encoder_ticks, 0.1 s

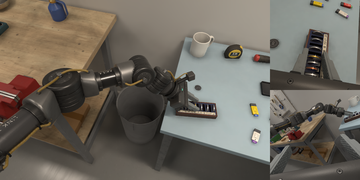R joints 34 44 -24 129 -47 12 -89, 440 -92 232, 14 99 -7, 93 -15 -34, 110. L joints 71 40 -72 54 -40 7 -116, 782 351 45, 64 -42 -64, -55 -84 0, 31. Torso joints 712. Camera 412 110 708, 24 51 -83, 89 -45 -2
2435,2543,1777,3512,1518,2186,1040,110,2858,2503,1226,2661,1589,2123,731,31,712

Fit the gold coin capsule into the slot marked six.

2435,2543,1777,3512,1518,2186,1040,110,2853,2500,1225,2654,1595,2126,728,27,712
